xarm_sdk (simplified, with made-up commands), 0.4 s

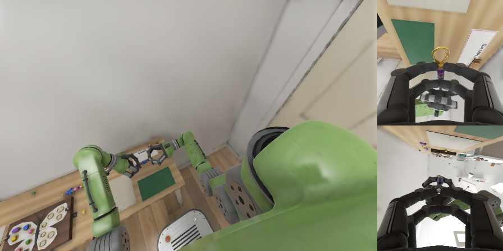R 476 0 150, -3 100 -1, -99 -3 -16, 4, tips 18 -11 130, 18 8 130, -18 6 129, -18 -6 129. L 474 66 135, 1 -44 -90, 100 3 0, 6, tips 18 12 131, 18 -10 131, -18 -6 129, -18 6 129. Base. Camera 100 -39 797, 56 -32 -76, -50 -87 0
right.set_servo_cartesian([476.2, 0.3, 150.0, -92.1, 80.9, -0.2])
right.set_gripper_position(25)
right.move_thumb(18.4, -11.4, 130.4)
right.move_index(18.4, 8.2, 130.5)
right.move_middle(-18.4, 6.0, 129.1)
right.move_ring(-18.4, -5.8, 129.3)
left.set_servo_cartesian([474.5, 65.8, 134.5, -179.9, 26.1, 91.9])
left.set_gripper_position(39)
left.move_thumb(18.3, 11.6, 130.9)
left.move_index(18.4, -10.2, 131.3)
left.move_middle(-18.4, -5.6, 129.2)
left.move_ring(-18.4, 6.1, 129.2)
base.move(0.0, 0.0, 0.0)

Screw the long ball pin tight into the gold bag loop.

right.set_servo_cartesian([478.6, 0.5, 150.3, -90.8, 86.1, 1.1])
right.set_gripper_position(0)
right.move_thumb(18.4, -5.6, 127.3)
right.move_index(18.4, -1.4, 125.5)
right.move_middle(-18.4, -0.9, 125.2)
right.move_ring(-18.4, 1.1, 125.4)
left.set_servo_cartesian([474.5, 65.8, 134.6, -179.9, 26.1, 91.8])
left.set_gripper_position(0)
left.move_thumb(18.3, 1.5, 123.9)
left.move_index(18.4, 4.8, 121.4)
left.move_middle(-18.4, 5.4, 121.6)
left.move_ring(-18.4, -5.0, 121.6)
base.move(0.1, 0.2, 0.0)
